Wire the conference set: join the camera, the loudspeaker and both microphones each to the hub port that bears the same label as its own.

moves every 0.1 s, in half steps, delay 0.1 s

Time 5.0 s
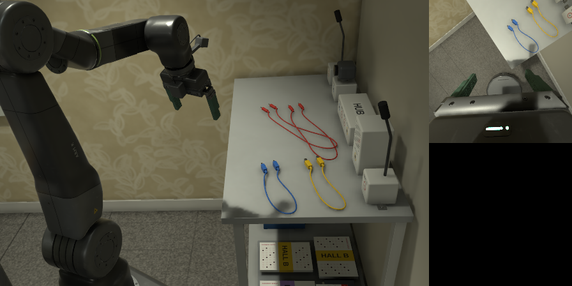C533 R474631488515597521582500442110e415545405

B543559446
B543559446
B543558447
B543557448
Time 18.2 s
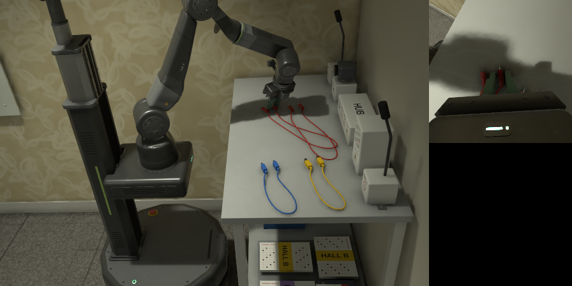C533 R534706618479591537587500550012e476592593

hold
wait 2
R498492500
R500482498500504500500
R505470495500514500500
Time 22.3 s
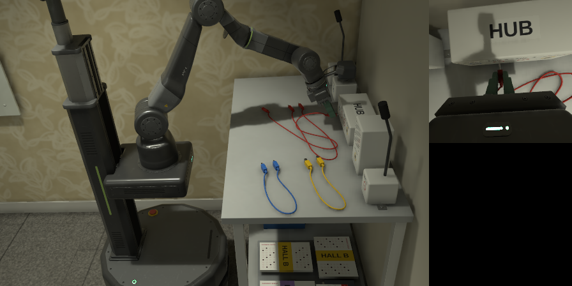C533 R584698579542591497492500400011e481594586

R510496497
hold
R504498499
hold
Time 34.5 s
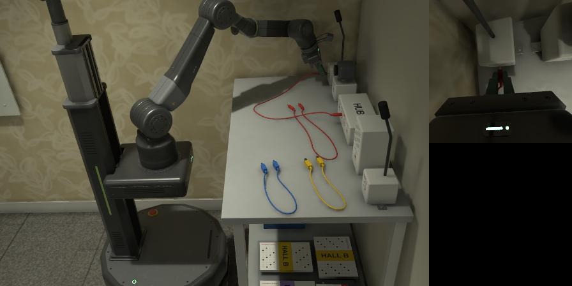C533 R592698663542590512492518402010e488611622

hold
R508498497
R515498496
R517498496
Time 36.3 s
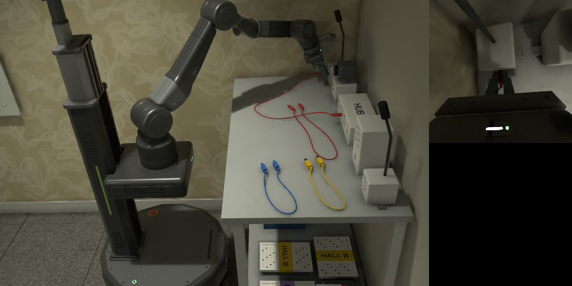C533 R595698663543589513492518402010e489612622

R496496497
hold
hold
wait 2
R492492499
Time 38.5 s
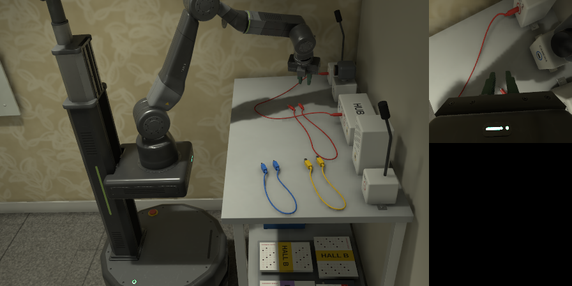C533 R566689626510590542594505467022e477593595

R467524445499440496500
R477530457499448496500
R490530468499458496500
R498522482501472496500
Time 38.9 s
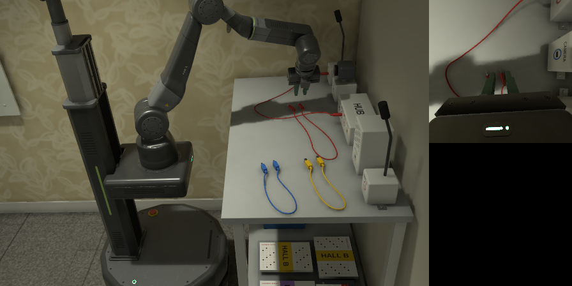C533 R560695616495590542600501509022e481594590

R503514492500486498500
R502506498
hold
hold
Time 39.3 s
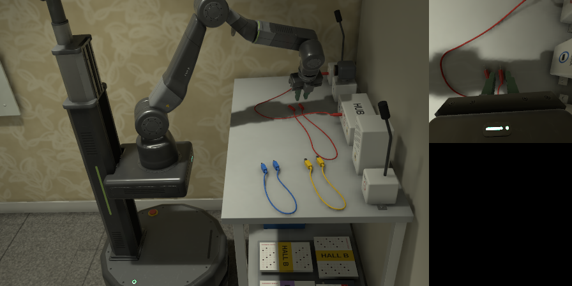C533 R561697614492590542598500518022e484597590

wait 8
R498512500500494500500
R498524502500492500500
R500534502500494500500
R498534500500496500500
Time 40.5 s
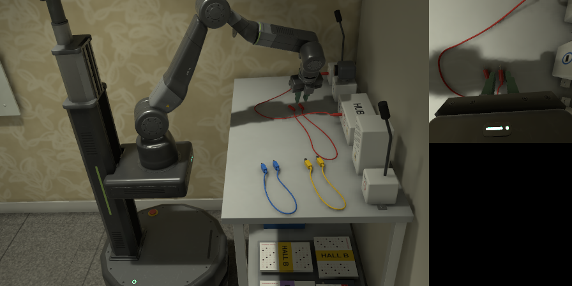C533 R561700614491591541598500521022e486598590

R498526500
R498516500
R498506500
hold
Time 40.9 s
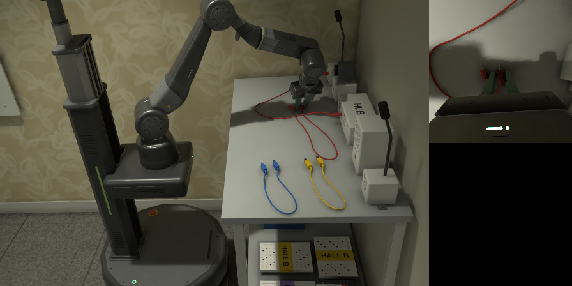C533 R561706614490591541597500523022e489600591

R498500500500500500478
hold
hold
hold
hold
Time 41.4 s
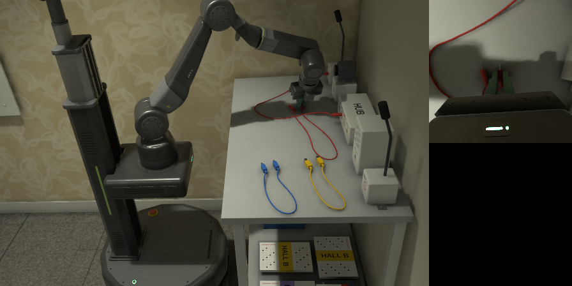C533 R561706614490591541597500523010e489601591

hold
R498492498
R501480496500504500500
R501464490500518498500
R505454480500532498500
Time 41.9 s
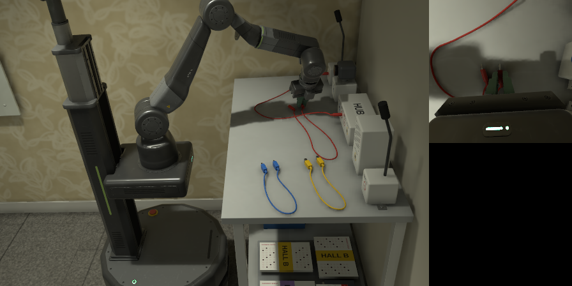C533 R561704614491591542598500520010e488600590

R506452469500548500500
R509454461500560502500
R512462451500564500500
R513472445500566500500
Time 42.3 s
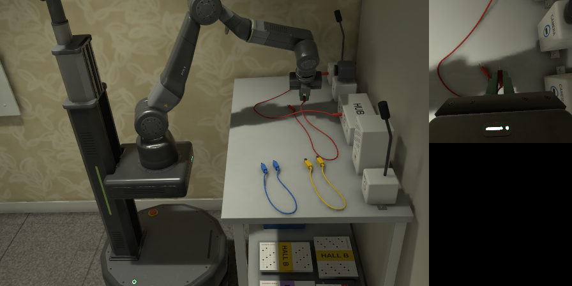C533 R563694607508591542598500481010e479593587

R514484437500568500500
R515494433500568498500
R513498429500568500500
R511498429500568500500
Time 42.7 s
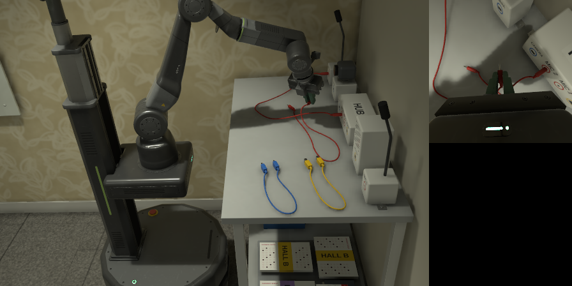C533 R567691593528590533576500435010e472589583

R511500429498568500500
R511502429498568500500
R511508433500568500500
R512514437500564498500
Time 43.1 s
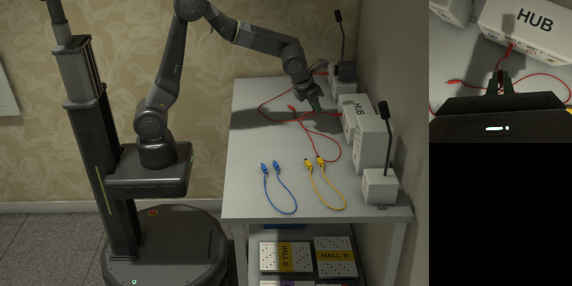C533 R570692577540591514534500406010e470588581

R514520451500554498500
R517522466500542500500
R515520482500528500500
R509512493500516500500
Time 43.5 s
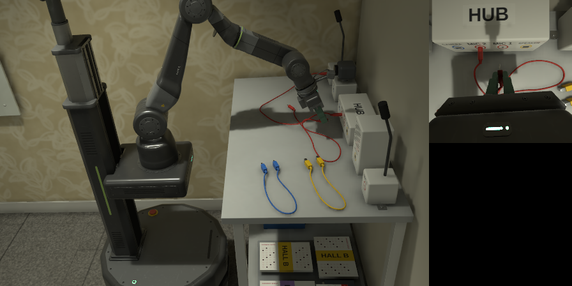C533 R574697567542591499497500400010e473590581

R502506498
hold
hold
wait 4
R510498497500502500500
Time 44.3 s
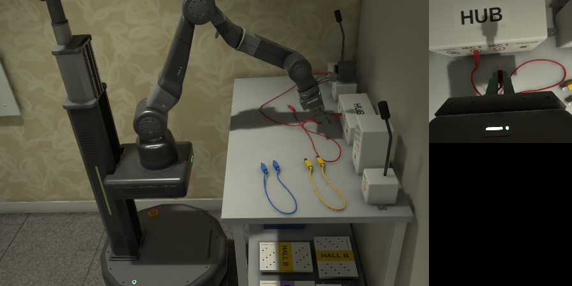C533 R575698567542591497492500400010e476591581

R521498495
R529500494
R531498494498502498500
R527498495
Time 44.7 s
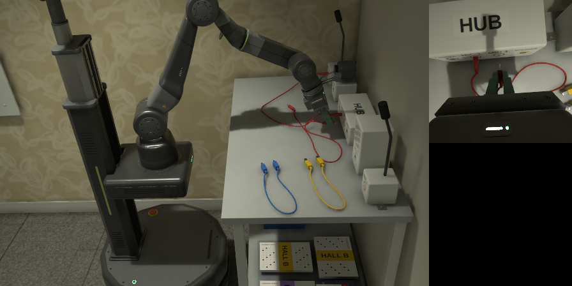C533 R579698566542591497491500400010e479593581

R520498499
R516498498
R512498500
R506498499
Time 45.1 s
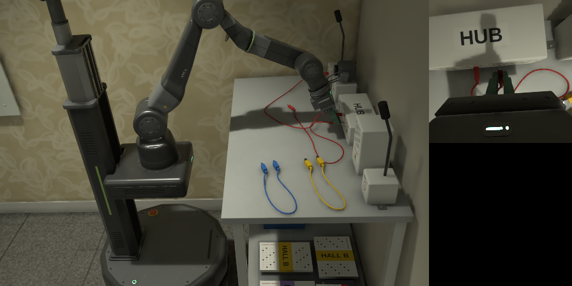C533 R584698565542590496491500400010e482595581

hold
hold
R506498499
R512498498
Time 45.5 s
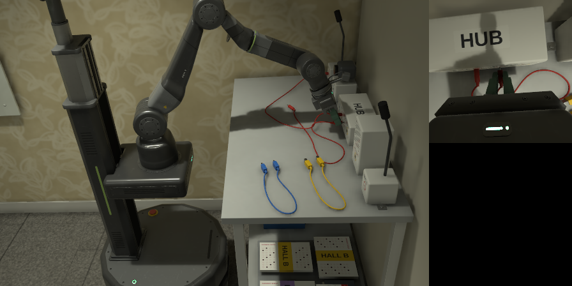C533 R585698565542591496491500400010e483595581

R517498496
R519498496
R514498498
hold
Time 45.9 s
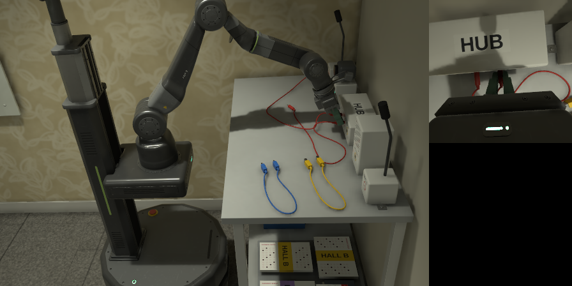C533 R587698565541591496491500400010e485596581

hold
R504498499
R496498499
hold
hold
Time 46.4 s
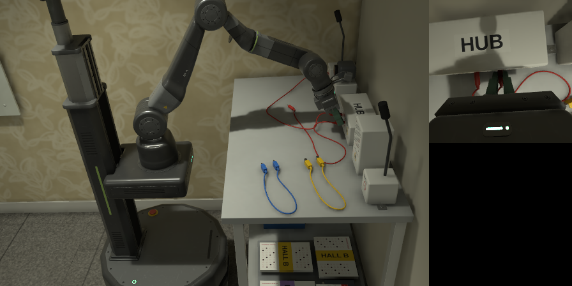C533 R587698565543590496491500400010e484596581

R496498499
hold
R496498499500500500520
hold
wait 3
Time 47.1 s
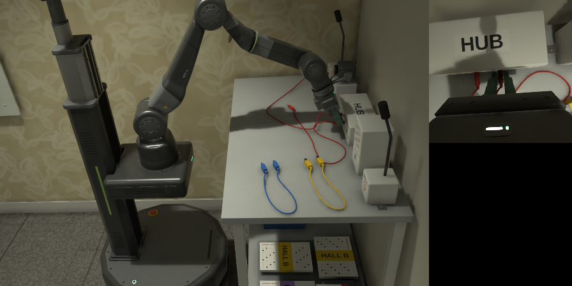C533 R586698565543590496491500400025e484596581

hold
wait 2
R494490499
R490480499500498500500
R483470494498490500500
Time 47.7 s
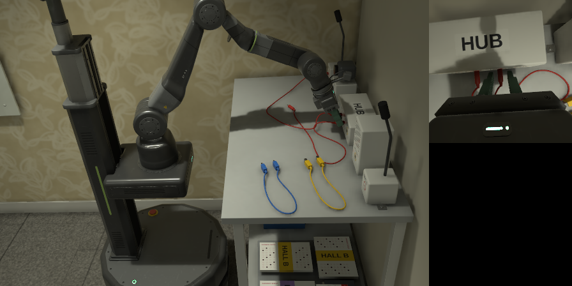C533 R586697565543590496491500400030e483595581

R476466485496482499490
R472466468492466499500
R470474456490450501500
R467482445488442498500
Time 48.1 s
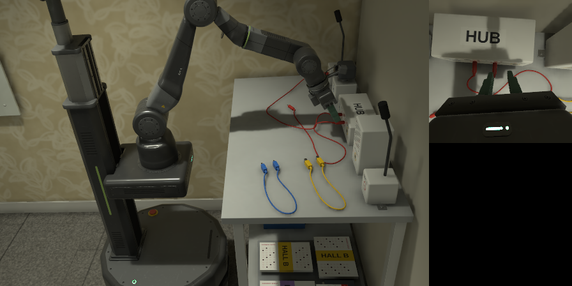C533 R581690560543590501511495401030e477592578

R465490441486436496500
R464494439487434494500
R464498439487434494500
R465498441487434492500
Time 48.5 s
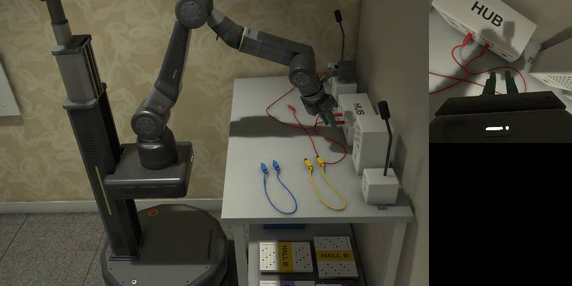C533 R573688547543589513555486418020e473590570

R465500441489434491500
R463502441489434489500
R463504443492434487500
R465514447494434487500
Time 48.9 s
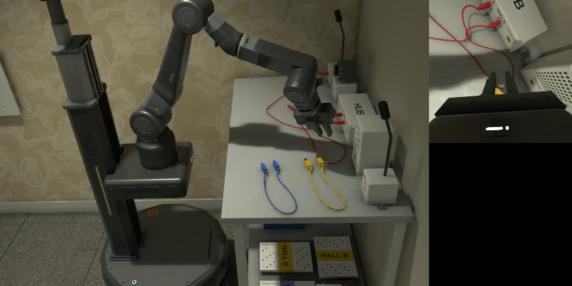C533 R566689534540587528586475456020e472591561

R468524451496434487500
R475532462496442487500
R479536473497452490500
R484530484499468494500
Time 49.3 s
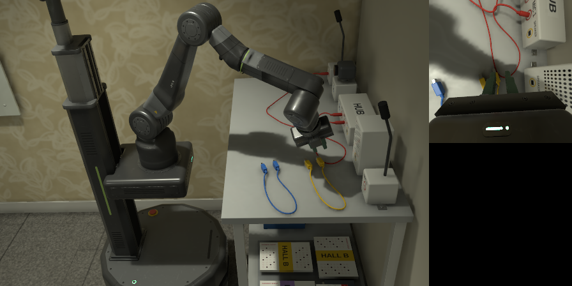C533 R560695524532585542594465499020e477596550

R493518493501482496500
R496506499500492498500
hold
hold
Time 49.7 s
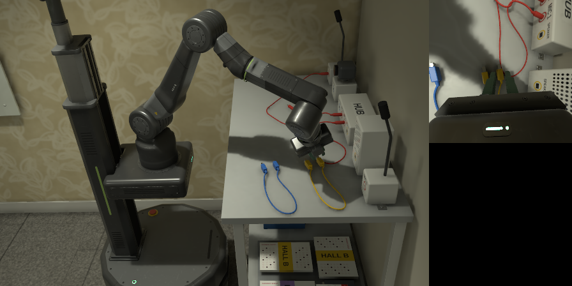C533 R558698522529584546592463511020e480599546

hold
hold
R499498504
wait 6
R497514504498488500500
R499528506498478500500
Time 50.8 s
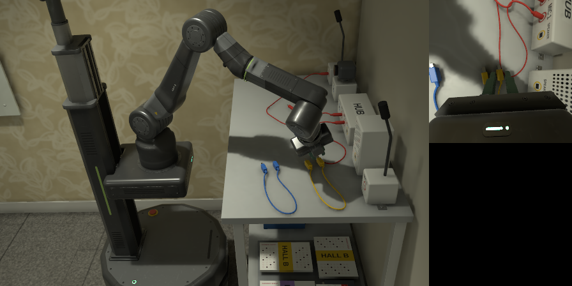C533 R559698522529584546592463511020e480599546

R499528506500484500500
R497520504
R502508502
R508504503
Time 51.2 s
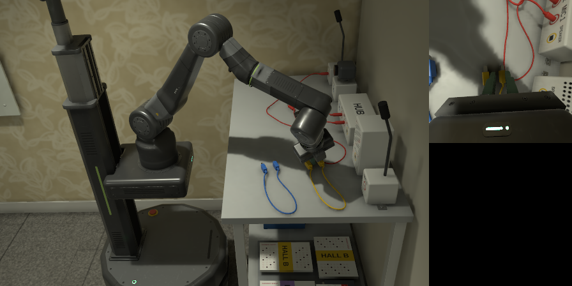C533 R559704523524584548590463521021e484602544

R512506504
R512508504
R510510503
R506510503499502504500
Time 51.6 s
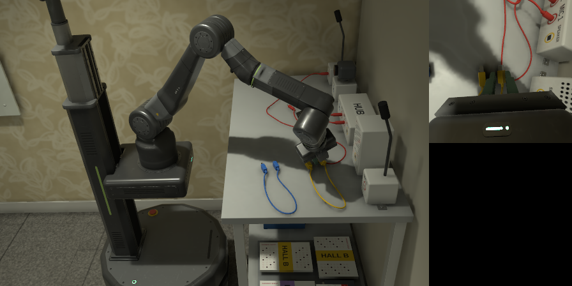C533 R561704523524584549590462521021e485604544

R506506503496506516497
R506506503494510527500
R505504505494512531496
R501502504494512533509
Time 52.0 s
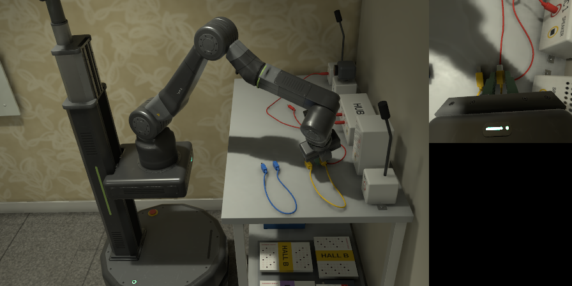C533 R562705523516587546595474518020e489606545

R499500504496510532500
R496498501496510528497
R492498499498506518500
R486500498
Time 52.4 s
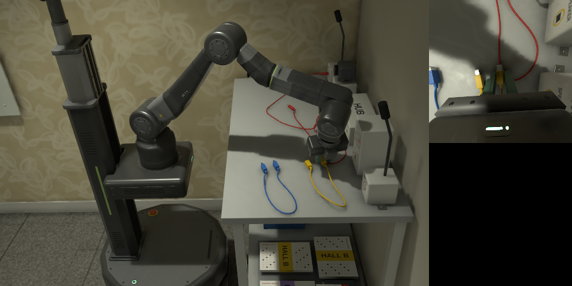C533 R563706524500591542599495511020e494610547

R484500498500500500509
R484500498
R488502500
R494504501
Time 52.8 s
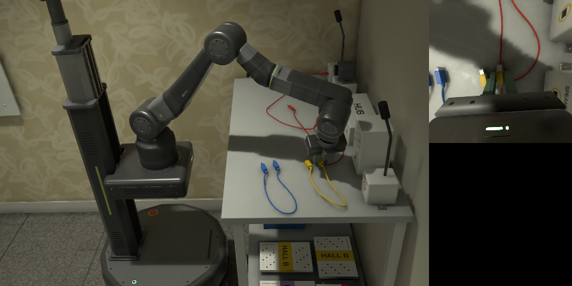C533 R560706523496591542600500510019e494610546

R496504501
R496506501
hold
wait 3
R498506502500500502511
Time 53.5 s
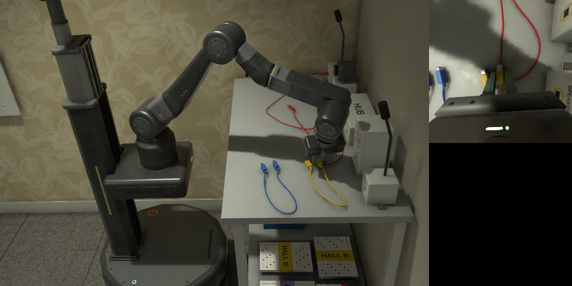C533 R559706523497591542600499510020e493610546

hold
hold
hold
hold
hold
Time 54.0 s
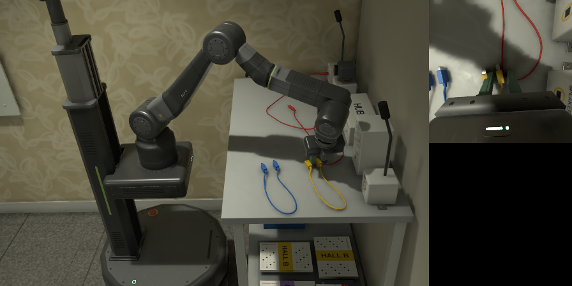C533 R559706523496591542600500510030e493610546

R498500502
R496496501500500500470
hold
hold
hold
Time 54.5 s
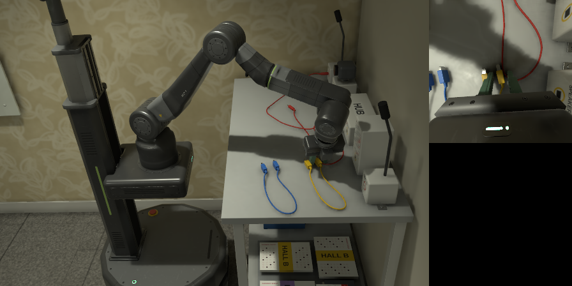C533 R559706523496591542600500510025e493609546

hold
hold
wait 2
R501496496
R502492488
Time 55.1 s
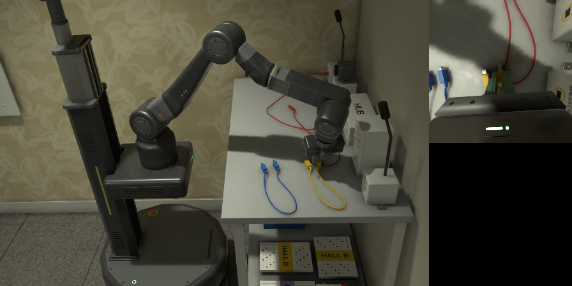C533 R559706523496591542600500510013e493609546

R503492478
R504496472
R504500472
R503502476
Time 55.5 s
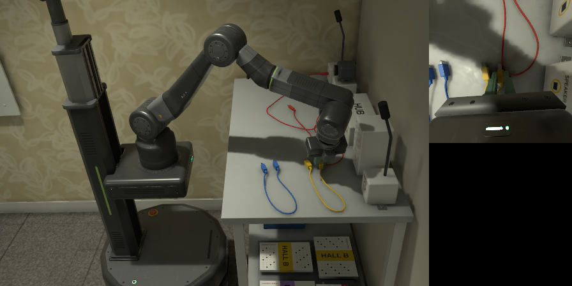C533 R560704518496591542600500510013e494611544

R502502484
R501504492500500500510
R500502498500500500509
hold
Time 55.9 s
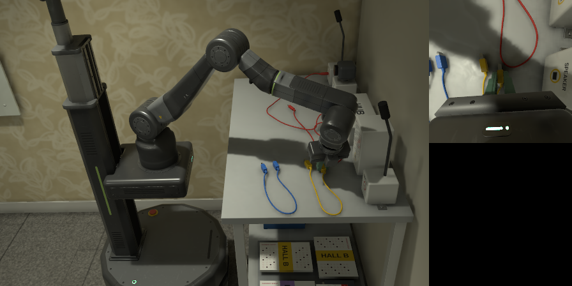C533 R561705514496591542600500510013e495614542

hold
hold
hold
hold
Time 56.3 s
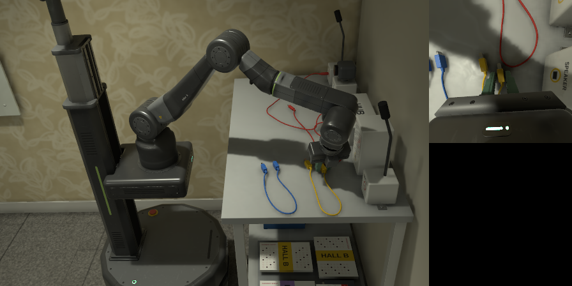C533 R561706514496591542600500510022e495614541

hold
R498492502
R498486502
R498480502499500496500
R498476502499500492497
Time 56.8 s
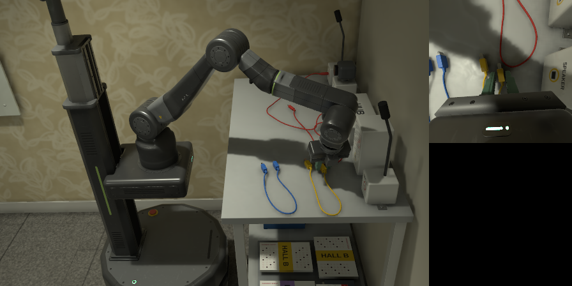C533 R561704514496591542600500510022e495613542

R494476501500500482500
R492480501502500470500
R490486501503500462500
R492490501503500460500
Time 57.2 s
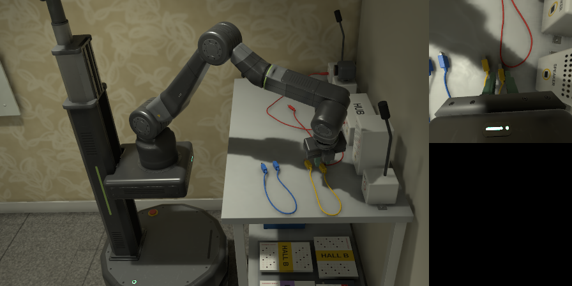C533 R560700514508590543599486510019e488607543

R494492501504500470500
R494494501503500480500
hold
hold
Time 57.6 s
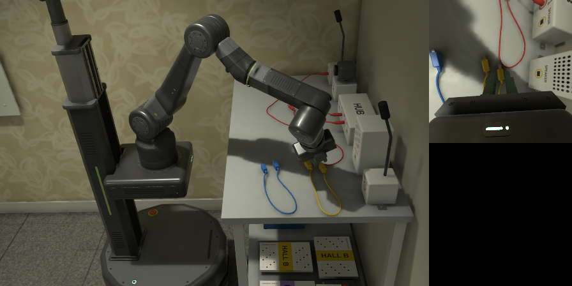C533 R559699514529584545593464509019e481601542

hold
hold
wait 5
R499512504500490498500
R501526506500480498500
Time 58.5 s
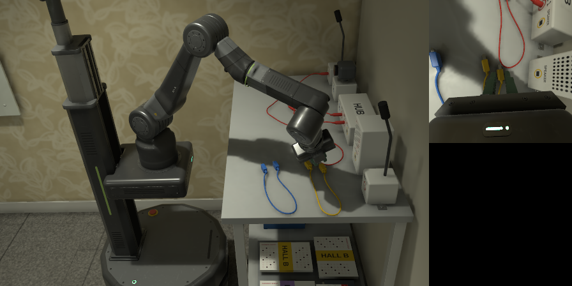C533 R558698514529584545592463509019e481601542

R501528504
R500520502500496500500
R502508502
R508504503
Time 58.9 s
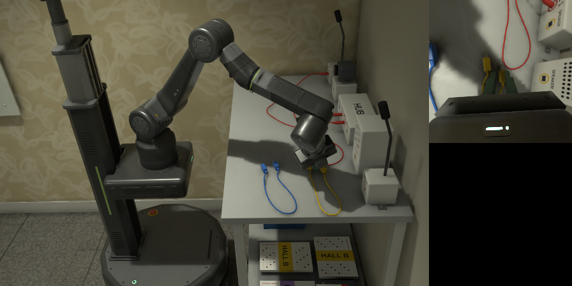C533 R559704515526584548591462517019e484605540

R512506504
R512508504
R510512503
R508512503497502504500
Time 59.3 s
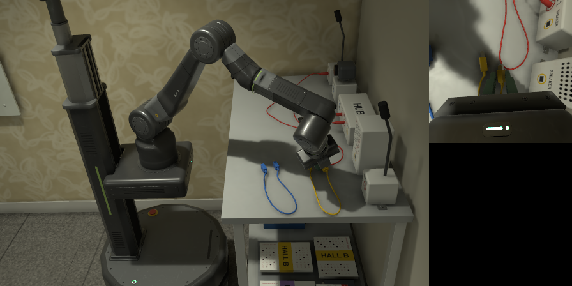C533 R561704515526584548591462517020e486606540

R505506505496506516497
R505504505496508528496
R503504504496510534509
R502502502496512534497
